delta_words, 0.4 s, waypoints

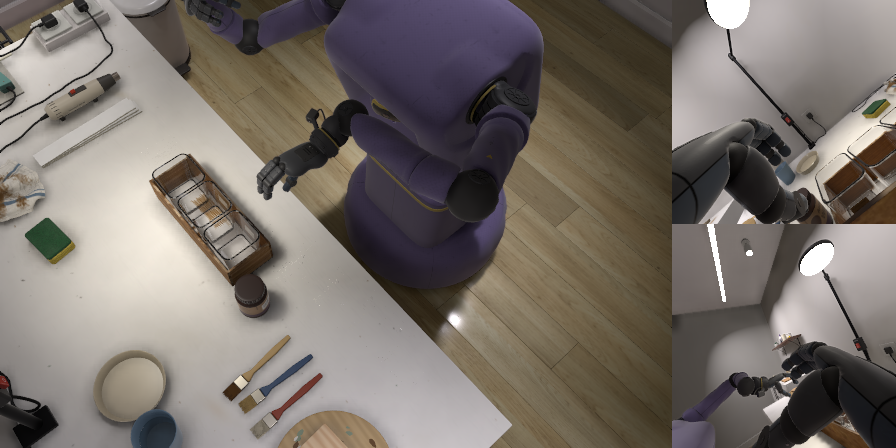R -247 936 1047, 89 24 -39, -26 -43 -87, 83, tips 17 -11 104, 26 92 107, 7 92 107. L -128 1037 657, -44 82 -37, 62 58 54, 46, tips 17 -9 106, 26 -71 107, 7 -71 107. Camera 1249, -1 87 48, 100 1 0

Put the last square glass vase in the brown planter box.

done
